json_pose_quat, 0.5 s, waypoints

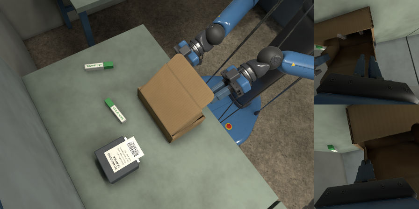R 538 -106 129, 92 6 -38, -5 100 3, 2. L 469 77 172, 88 0 -47, 18 93 33, 16. Base. Camera 834 234 828, -26 -30 -92, -87 49 9
{"right": {"position": [0.538, -0.106, 0.129], "rotation": [0.555, -0.014, 0.832, 0.024], "gripper": 0.002}, "left": {"position": [0.469, 0.077, 0.172], "rotation": [0.503, 0.165, 0.843, 0.100], "gripper": 0.016}, "base": [0.000, 0.000, 0.000]}

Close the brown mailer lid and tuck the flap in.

{"right": {"rotation": [0.553, -0.012, 0.833, 0.025], "gripper": 0.000}, "left": {"position": [0.453, 0.043, 0.209], "rotation": [0.399, 0.413, 0.793, 0.203]}}
